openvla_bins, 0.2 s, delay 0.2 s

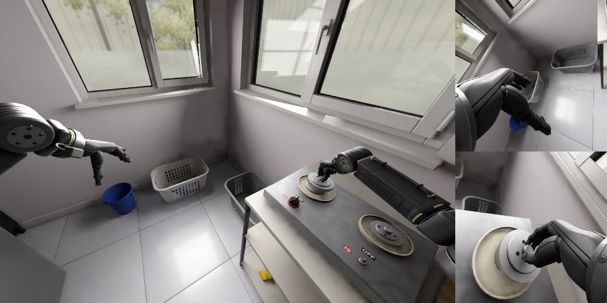R 410 115 657, 0 83 56, 23 -55 80, 14, tips 13 28 105, 20 55 105, 5 56 105, -8 36 47, -18 35 43. L -327 53 438, 0 83 56, -23 54 -81, 81, tips 13 10 103, 18 -89 104, 3 -90 105, -11 -90 102, -24 -88 86. Base. Camera 1376, 0 -83 -56

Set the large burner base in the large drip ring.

128 133 131 128 128 128 0 128 128 128 128 128 128 128 128 128 128 128 128 128 128 128 128 128 128 128 128 128 255 128 128 128 128 128 128 128 128 128 128 128 128 128 128 128 128 128 128
